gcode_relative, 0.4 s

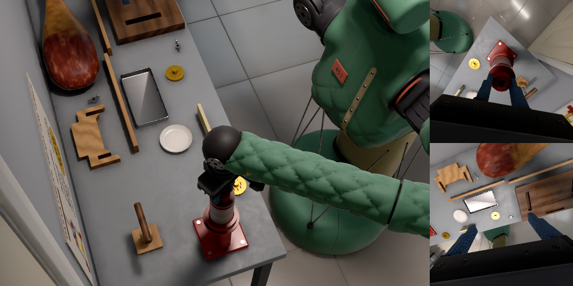R 595 -496 346, 0 0 -100, -34 -94 0, 110. L 701 129 257, 0 0 -100, 98 19 0, 34. Camera 1048 578 1439, -30 -41 -86, -82 57 1

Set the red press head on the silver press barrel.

T2 G91 G1 X-1.4 Y0.0 Z-0.3 A0.0 B0.0 C-46.1 S24.4
